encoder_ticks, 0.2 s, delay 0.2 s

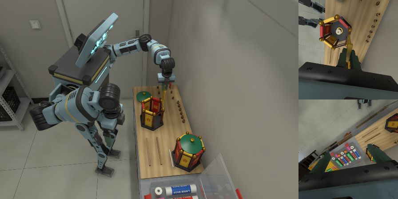R joints 164 52 -132 75 -58 115 -165, 378 -453 592, 0 0 -100, 0 100 0, 110. L joints 117 22 -100 78 108 -91 -15, 508 116 372, 0 0 -100, 94 35 0, 12. Torso joints 518. Base. Camera 605 -877 1273, -14 68 -72, 97 24 4
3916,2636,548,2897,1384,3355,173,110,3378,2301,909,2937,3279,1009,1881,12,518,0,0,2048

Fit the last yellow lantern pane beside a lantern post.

3916,2636,548,2897,1384,3355,173,110,3354,2310,905,2959,3259,1036,1891,0,518,0,0,2048
